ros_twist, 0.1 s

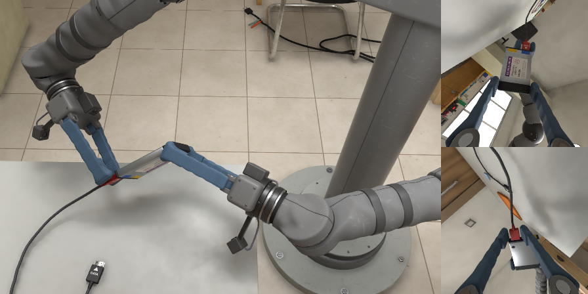R 604 -378 93, 44 85 -29, -58 1 -82, 27. L 524 -273 130, -3 -100 1, 58 -1 81, 74. Camera 904 21 800, -52 -29 -80, -50 86 1

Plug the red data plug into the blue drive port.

right_twist: {linear: {x: 0.000, y: 0.000, z: 0.000}, angular: {x: 0.00, y: 0.00, z: 0.00}}
right_gripper: {position: 0.050}
left_twist: {linear: {x: 0.000, y: 0.000, z: 0.000}, angular: {x: 0.00, y: 0.00, z: 0.00}}
left_gripper: {position: 0.064}
